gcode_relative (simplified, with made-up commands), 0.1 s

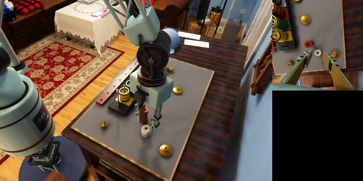R 669 -141 104, -1 1 -100, 72 -70 -2, 51. Camera 622 -562 707, 0 70 -71, 100 0 0

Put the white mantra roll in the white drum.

G91 G1 X-0.3 Y-0.2 Z-3.2
